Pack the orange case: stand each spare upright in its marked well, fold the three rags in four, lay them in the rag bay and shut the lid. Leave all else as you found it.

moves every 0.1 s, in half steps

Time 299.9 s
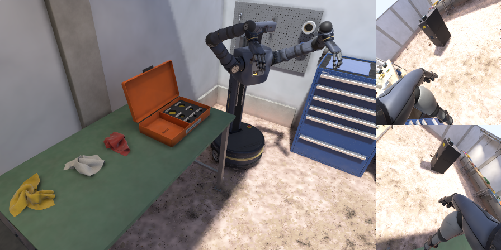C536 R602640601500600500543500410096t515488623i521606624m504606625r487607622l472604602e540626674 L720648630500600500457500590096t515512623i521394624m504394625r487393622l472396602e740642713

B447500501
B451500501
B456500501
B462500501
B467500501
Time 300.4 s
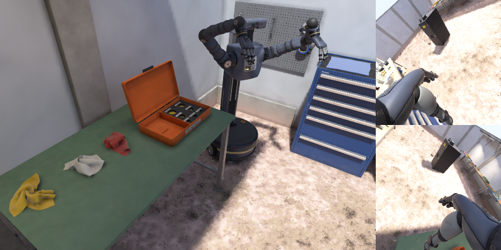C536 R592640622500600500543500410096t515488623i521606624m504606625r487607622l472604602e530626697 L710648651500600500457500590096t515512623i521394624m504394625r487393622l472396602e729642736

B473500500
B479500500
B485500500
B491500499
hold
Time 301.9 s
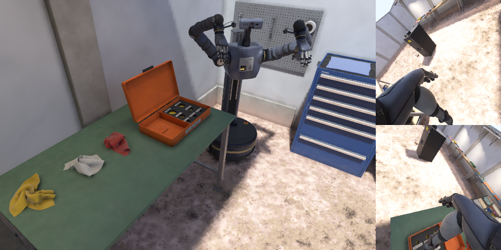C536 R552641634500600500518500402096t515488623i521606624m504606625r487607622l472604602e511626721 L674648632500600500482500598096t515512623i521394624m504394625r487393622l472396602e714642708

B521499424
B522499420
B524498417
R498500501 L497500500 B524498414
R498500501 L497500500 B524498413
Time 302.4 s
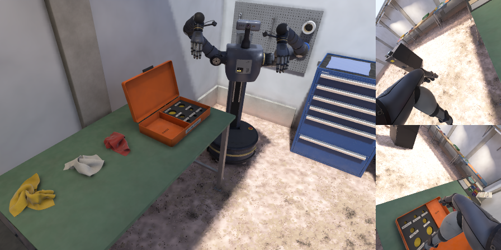C536 R515641646500600500489500401096t515488623i521606624m504606625r487607622l472604602e501626741 L631648609500600500511500599096t515512623i521394624m504394625r487393622l472396602e692642670

B524498414
B524498415
B524498416
B523498419
B522498422
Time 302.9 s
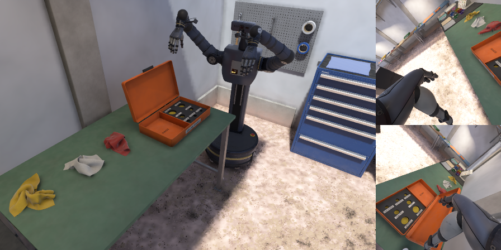C536 R482641671500600500459500409096t515488623i521606624m504606625r487607622l472604602e498626765 L581648600500600500541500591096t515512623i521394624m504394625r487393622l472396602e657642639

B521498427
B519498432
B517499439
B516499445
B514499451
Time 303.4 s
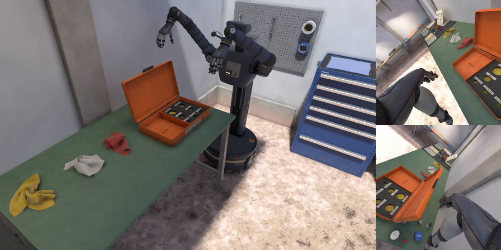C536 R462641696500600500438500421096t515488623i521606624m504606625r487607622l472604602e500626784 L540648604500600500562500579096t515512623i521394624m504394625r487393622l472396602e624642624

R502500499 B512499458
R502500499 L503500500 B510499467
L504498499 B508499475
R503498498 B505499483
R502498496 L506500498 B502499492
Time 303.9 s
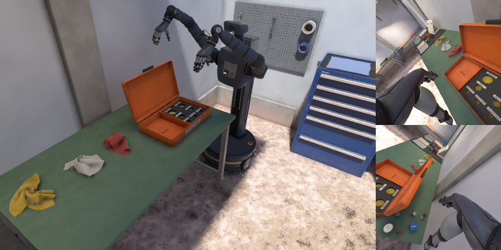C536 R454641710500600500429500429096t515488623i521606624m504606625r487607622l472604602e503626793 L521648608500600500571500571096t515512623i521394624m504394625r487393622l472396602e607642619

L504500499
hold
hold
hold
B500500500
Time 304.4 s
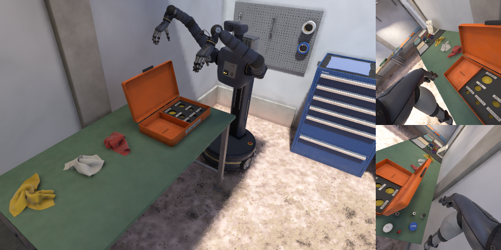C536 R454641710500600500429500429096t515488623i521606624m504606625r487607622l472604602e503626793 L521648608500600500571500571096t515512623i521394624m504394625r487393622l472396602e607643618

hold
Ri501500500r500489501l500498501
Ri502500500m501500500r500458494l502476507
Ri502500500m502500500r502437467l506446496
Rm502500500r503452448l507440467
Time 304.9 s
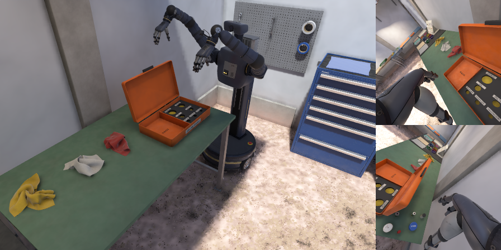C536 R454641710500600500429500429096t515488623i523605624m505606625r488560612l475574609e503626793 L521648609500600500571500571096t515512623i521394624m504394625r487393622l472396602e607643618

Rl504464455
Rl501491467
Rl500501488
Rr500500495l501500495
R500500503l501501496
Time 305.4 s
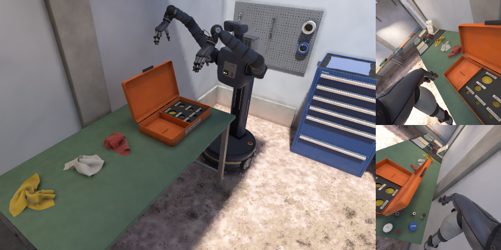C536 R454641710500600500429500429096t515488623i523606624m506606625r490540570l478538563e503626793 L521648609500600500571500571096t515512623i521394624m504394625r487393622l472396602e607643618

R494504515500502500500r500500498l501500498
R486512538500506500500r500500499l500501499
R478524563503512500500
R472536582504514499500
R470548596503516498500e503544566
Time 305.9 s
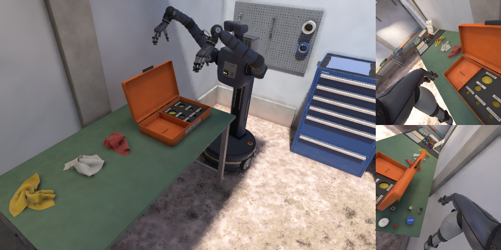C536 R450645722500600501424501435096t515488623i523606624m506606625r490540566l479539560e502631801 L522648608500600500571500571096t515512623i521394624m504394625r487393622l472396602e607643618

R472566602503516498500e503558573
R478582600505514496500e498572572
R484598588505512494500e491586567
R492610569505506491500e485598557
R503618540507500492500e480608543
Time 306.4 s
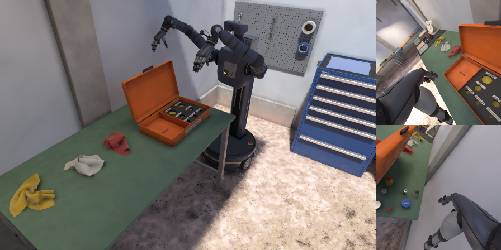C536 R445669746505600504418507444096t515488623i523606624m506606625r490540566l479539560e501652820 L521648609500600500571500571096t515512623i521394624m504394625r487393622l472396602e607642618

R514618512505494494500e474610525
R522610483503488498500e469610509
R531596458503484500500e463604491
R539580440504480505500e460592475
R546564429503476508500e461580462 Le500500500
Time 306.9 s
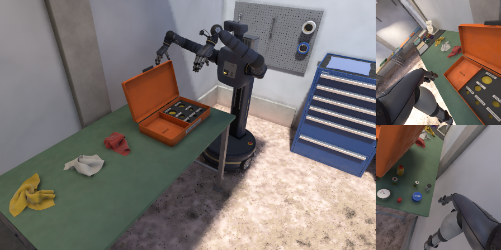C536 R451696740505600507425509435096t515488623i523606624m506606625r490540566l479539560e492681820 L521648609500600500571500571096t515512623i521394624m504394625r487393622l472396602e607642618

R548548425500476510500e463570458
R547528426499476511500e463554448
R543518434499480511500e468542452
R539510445497482510500e476528458
R531506461499486508500e484518472
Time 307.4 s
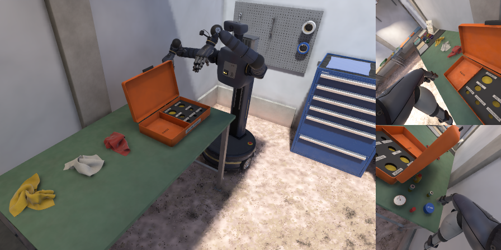C536 R463704722494600507439502421096t515488623i523606624m506606625r490540566l479539560e483695808 L521648608500600500571500571096t515512623i521394624m504394625r487393622l472396602e607643618

R519502478499492506500
R505498491
hold
R500500500
hold
Rt500502501i500496501m500498500
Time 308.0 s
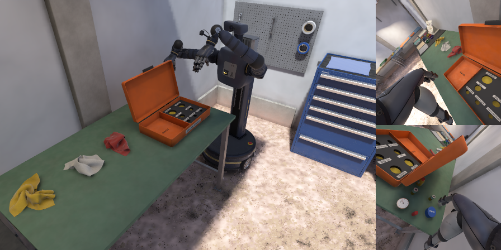C536 R465704719491599506441500419096t515488623i523606624m506606625r490540566l479539560e482696806 L521648609500600500571500571096t515512623i521394624m504394625r487393622l472396602e607643618

R496506498t500510501i500487501m500489500
R489512496t500511501i500493501m500488500
R478522491500502500500t500506500i501496500m500495500
R470532488501504502500t500502500
R461542482501506502500t500509501i500494500m500496500r500501499l500500499
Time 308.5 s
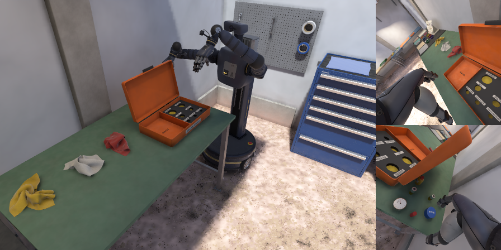C536 R461708718491599507440500420083t515498624i524595626m506597625r490540566l479539560e482698805 L521648609500600500571500571096t515512623i521394624m504394625r487393622l472396602e607643618

R453552478501506502500t500503500i500499500m500498500r500501500l500499500
R445560474500506503500t500508500i500498500m500497500l500499500
R439564474500508503500t500498500i500500499r500500501l500500501
R440562475501508502500
R446560476502506503500i500501500
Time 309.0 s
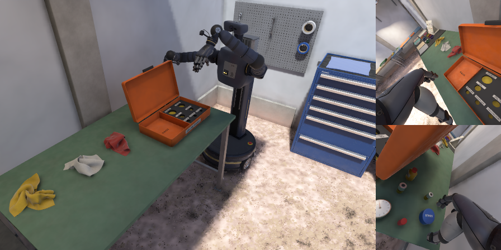C536 R446724711491599508435501424075t515503625i524592625m506593625r490541566l478539560e480705799 L521648609500600500571500571096t515512623i521394624m504394625r487393622l472396602e607643618

R460558480501504504500
R473556488500504503500
R486550495
R497544500
R500538500
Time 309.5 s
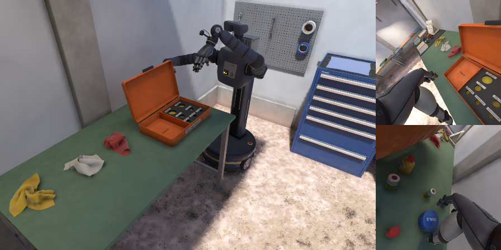C536 R440738708490599509433500426076t515502625i524593625m506593625r490540566l478539560e481711797 L521648609500600500571500571096t515512623i521394624m504394625r487393622l472396602e607643618

R502532499
R502526499
R500518500
R500510500
hold
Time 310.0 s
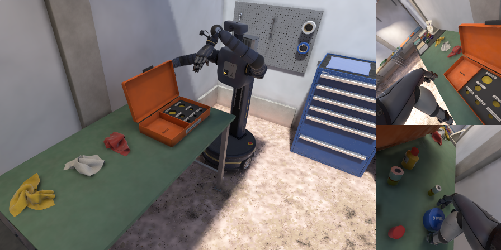C536 R440745708490599509433500426076t515502625i524593625m506593625r490540566l478539560e482713798 L521648609500600500571500571096t515512623i521394624m504394625r487393622l472396602e607643618

hold
Rt500501500i500498500m500498500
R501500502t500503500i500495500m500495500
Ri500495500m500495500
Rt500503500i500495500m500495500
Rt500503500i500495500m500495500
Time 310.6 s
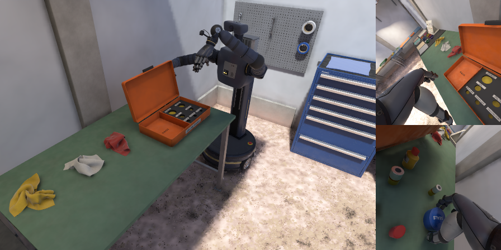C536 R440745708490599509433500425068t515504625i524587625m506587625r490540566l478539560e482712798 L521648609500600500571500571096t515512623i521394624m504394625r487393622l472396602e607643618

Rt500503500i500495500m500495500
Rt500503500i500495500m500495500
Rt500503500i500495500m500495500
Rt500503500i500495500m500495500
Rt500503500i500495500m500495500
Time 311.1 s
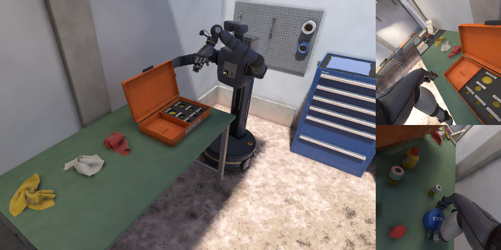C536 R440745708490599509433500426056t515508625i524579625m506579626r490540566l478539560e482712798 L521648609500600500571500571096t515512623i521394624m504394625r487393622l472396602e607643618

Rt500499500i500495500m500498500
Rt500503500i500499500r500500499l500500499
Rt500510500i499498500m500497499r500500497l501500498
Rt501515499i499496499m500494498l501500497
Rr500500497
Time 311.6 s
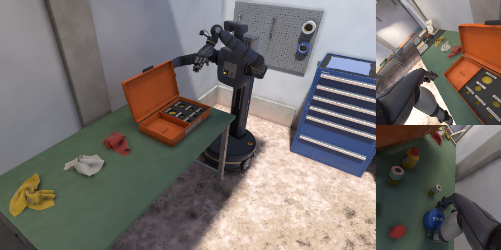C536 R440745708490599509433500426053t515510625i524578626m506578625r490540564l479539558e482712798 L521648609500600500571500571096t515512623i521394624m504394625r487393622l472396602e607643618

Rt501514498i500492499m500492498r500500497l501500497
Rr500500497
Rt500513499r500500497l500500498
Ri499493499r500500497l500500498
R500498500
